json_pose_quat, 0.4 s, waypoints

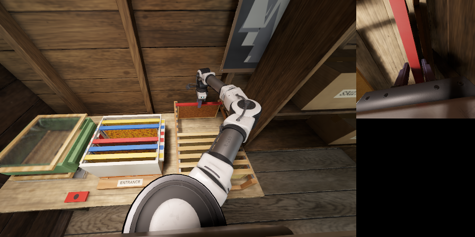R 864 -183 166, 0 0 -100, 100 -1 0, 32. Base. Camera 248 -4 732, 65 -4 -76, -5 -100 0
{"arm": {"position": [0.864, -0.183, 0.166], "rotation": [0.000, -0.709, -0.705, 0.001], "gripper": 0.032}, "base": [0.000, 0.000, 0.000]}

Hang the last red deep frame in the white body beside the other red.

{"arm": {"rotation": [0.000, -0.709, -0.705, 0.000], "gripper": 0.000}}
